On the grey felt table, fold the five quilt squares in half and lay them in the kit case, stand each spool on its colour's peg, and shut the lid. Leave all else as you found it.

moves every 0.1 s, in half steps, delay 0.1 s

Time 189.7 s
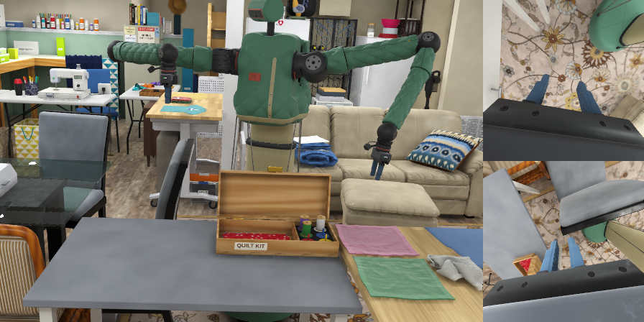C516 R420592799500600500509500600020e342546898 L661668790486599500491499600054e722517850

R498502502 L488502498498496502500
L473504496497490505500
L452506491495482507500
L435510486495474507500
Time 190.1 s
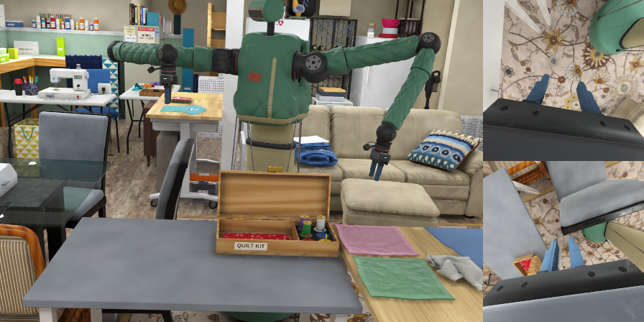C516 R420593799500600500509500600020e342546898 L658669789484599498486500599054e722520849

L422512480493468509500
L415514477492466511500
L415514477492468511500
L420512478492468511500
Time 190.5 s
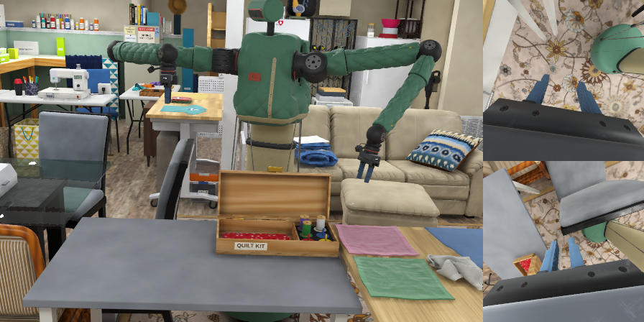C516 R420593799500600500509500600020e342546898 L642671784479597489465503593054e724531844

L418512480492468511500
L416512479492466513500
L418512478494466513500
L420512478494466511500
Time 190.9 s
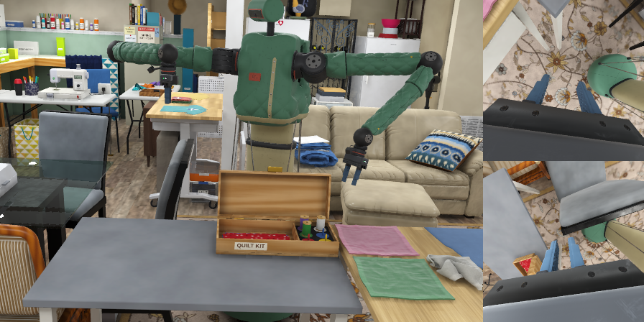C516 R420593799500600500509500600020e342546898 L625673779474594478444504582054e724544838

L420512478492468511500
L419514476492466511500
L421514476492466511500
L421514474492468511500
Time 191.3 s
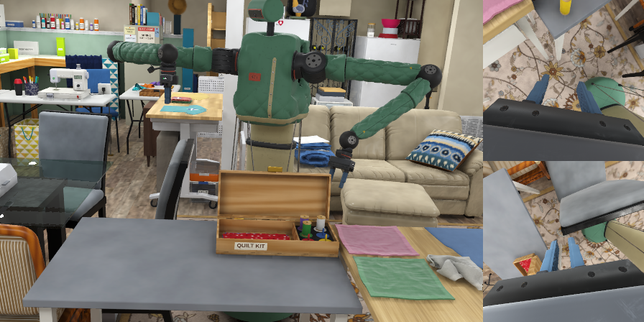C516 R419593799500600500509500600020e342546898 L608676774473591467426502567054e721560827

L419516472489468510500
L422520467489470508500
L419524462487472506500e451598431
L421524460486472504500e443600432
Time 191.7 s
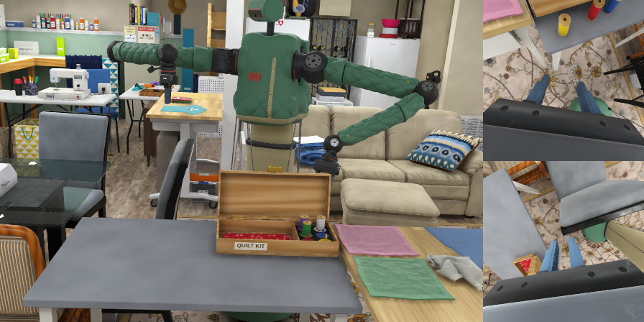C516 R419593799500600500509500600020e342546898 L592680767476586456413501549054e713579815

L421524458484472502500
L421526460484472504500
L423526459484472504500
L421524458484472504500
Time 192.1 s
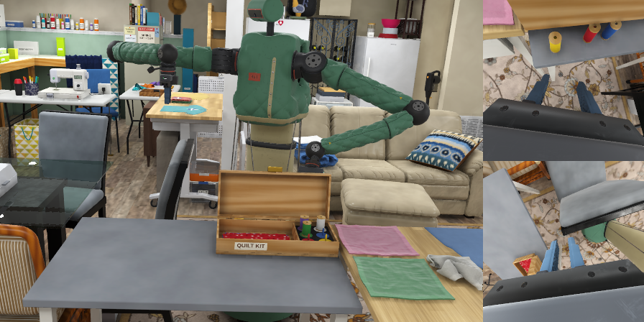C516 R419593799500600500509500600020e342546899 L575685758484580443405502530054e699601804

L423526459486472502500e411598449
L423526459486472504500e408592453
L425524459486474504500e407586460
L432522464486476504500e412576469
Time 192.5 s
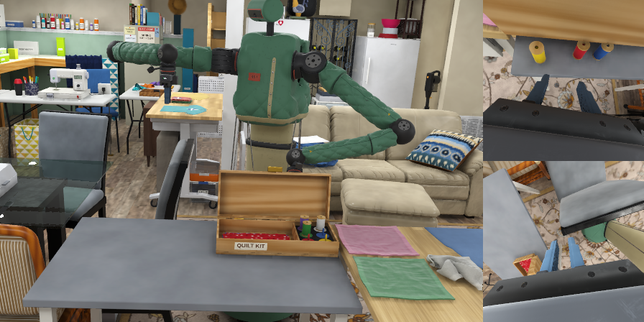C516 R419593799500600500509500600020e342546899 L559690749494574433400501510054e681621795

L449516473488482502500
L467512485492488501500
L487506494
hold
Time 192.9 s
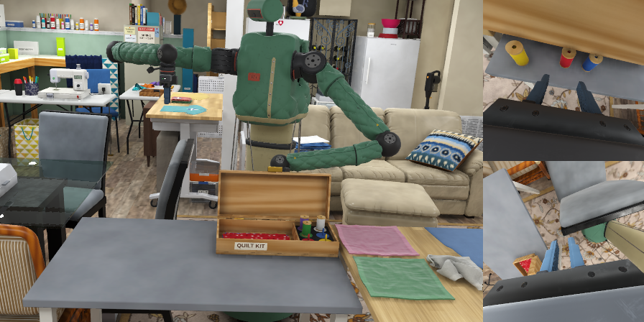C516 R419593799500600500509500600020e342546899 L549693744502569428400501498054e671630793

hold
L504502499
hold
hold
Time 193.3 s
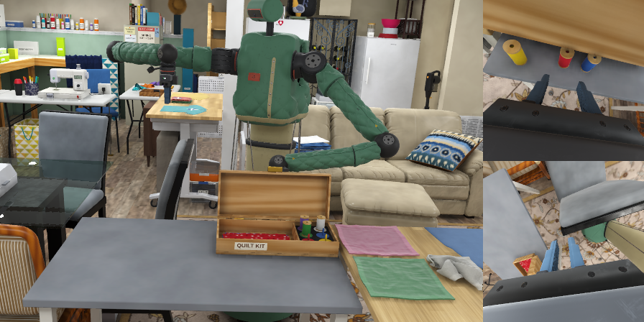C516 R419593799500600500509500600020e342546899 L549693743502569428400500498054e671629792

L504502499
hold
hold
hold
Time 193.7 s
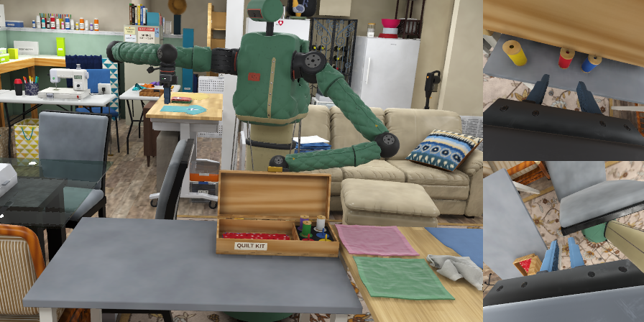C516 R419593799500600500509500600020e342546899 L549693743502569428400500498054e671629793

L504502499500500500497
L503506495500500500497
L503508491
L503508491
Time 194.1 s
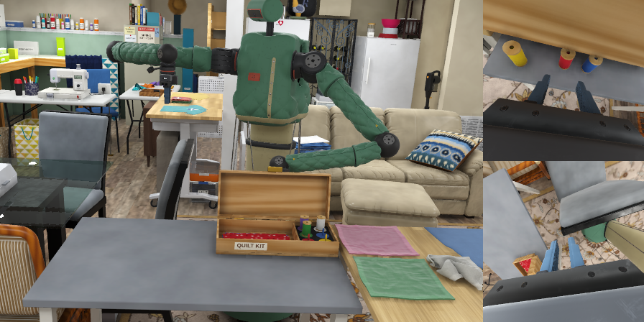C516 R419593799500600500509500600020e342546899 L549694742502569428400501498051e671629793

L503508491500498502500
L503508491
L501508492
L503508491
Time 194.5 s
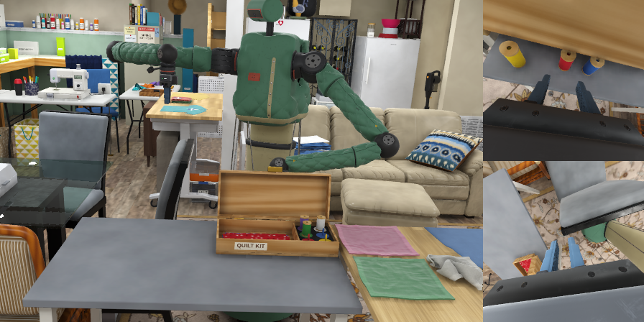C516 R419593799500600500509500600020e342546899 L549695740502569428400500497051e670630792

L503510491
L503510491
L503508493
L503508491
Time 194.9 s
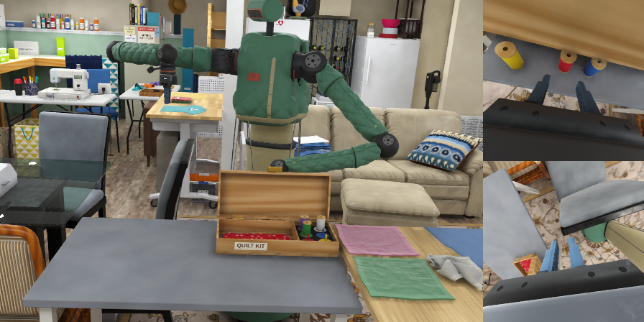C516 R419593799500600500509500600020e342546899 L549697738502569428400500497051e670630792

L503508491
L503508491
L503508491
L503508491
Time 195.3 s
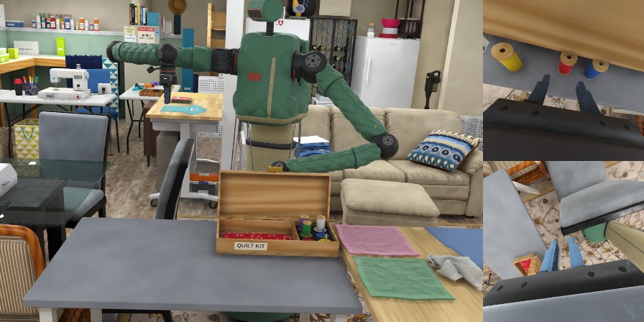C516 R419593799500600500509500600020e342546899 L549698736502569428400500497051e670630792

L503508491
L503508491
L501508492
L501508492e494496489
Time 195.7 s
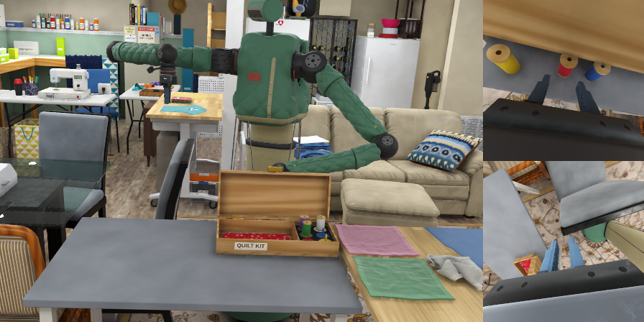C516 R419593799500600500509500600020e342546899 L549699734502569428400500497051e669630792

L503506491
L502504490
L502502490
L502502490
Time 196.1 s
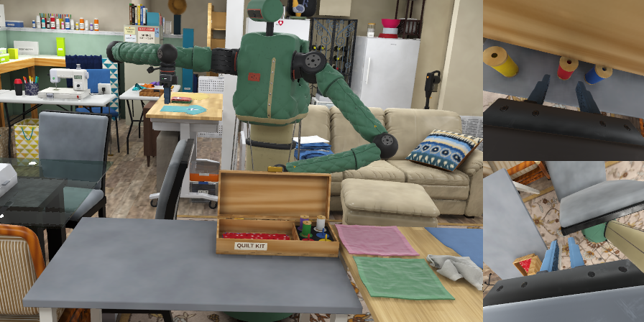C516 R419593799500600500509500600020e342546899 L549700732502570428400500497051e669630791

L502502490
L502502490
L502502490
L502502490
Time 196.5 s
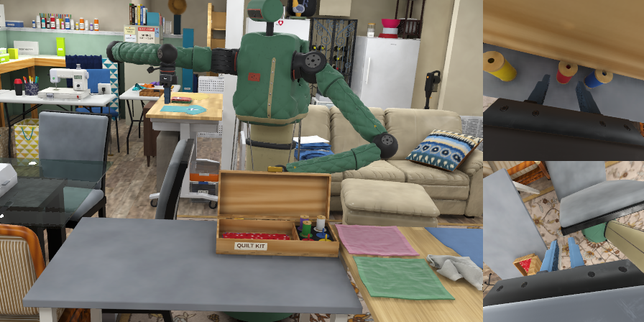C516 R419593799500600500509500600020e342546899 L550700729502569428400500497051e668630790

L502502490
L502502490
L502502490
L502502490
